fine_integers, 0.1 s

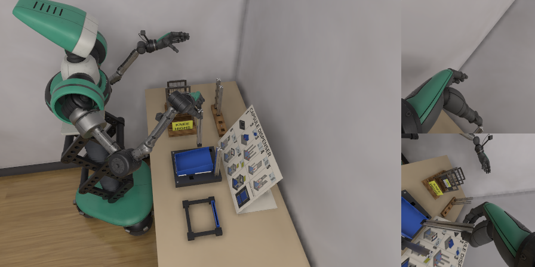R 496 -299 385, 54 2 -84, -3 100 0, 15, tips 15 30 124, 23 61 125, 6 60 125, -10 43 56, -22 42 51. L 499 252 374, 80 -59 -5, -58 -76 -29, 96, tips 15 12 123, 21 -106 124, 4 -106 125, -13 -107 122, -28 -104 102. Base. Camera 332 -1114 1209, 14 65 -75, 98 -18 3
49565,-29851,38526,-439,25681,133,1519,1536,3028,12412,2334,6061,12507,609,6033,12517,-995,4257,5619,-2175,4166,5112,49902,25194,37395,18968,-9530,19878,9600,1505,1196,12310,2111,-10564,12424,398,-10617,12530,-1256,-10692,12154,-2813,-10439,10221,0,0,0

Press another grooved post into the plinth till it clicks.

46749,-34217,36188,-632,25722,148,24,1617,4245,12087,2260,5489,12326,596,5448,12305,-1040,4200,5668,-2137,4173,5126,49856,25182,37414,18977,-9523,19885,9600,1503,1195,12310,2112,-10563,12425,398,-10616,12531,-1257,-10692,12153,-2813,-10438,10221,-3,2,2
